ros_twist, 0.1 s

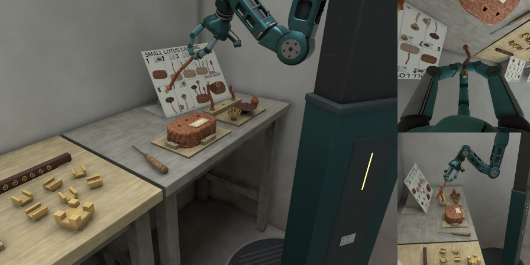R 379 245 284, 24 59 -77, -61 70 36, 9, tips 0 -12 152, 11 7 152, -12 7 152. Base. Camera -581 535 443, 87 -27 -42, -30 -95 -1

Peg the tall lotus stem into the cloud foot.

twist: {linear: {x: -0.062, y: 0.061, z: -0.013}, angular: {x: -0.82, y: -0.25, z: 1.11}}
gripper: {position: 0.000}
thumb: {thumb_x: 0.000, thumb_y: 0.000, thumb_z: 0.000}
index: {index_x: 0.000, index_y: 0.000, index_z: 0.000}
middle: {middle_x: 0.000, middle_y: 0.000, middle_z: 0.000}
cmd_vel: {linear: {x: 0.000, y: 0.000}, angular: {z: 0.00}}
